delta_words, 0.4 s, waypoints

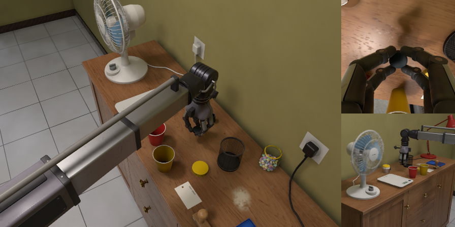R 101 799 682, 0 100 0, 72 0 -69, 6, tips 19 -10 145, 18 12 145, -18 12 145, -18 -12 145. Camera 868, 0 73 69, 100 0 0

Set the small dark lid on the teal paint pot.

R up 66 close 6t500504498i500494497m500493497r500507497
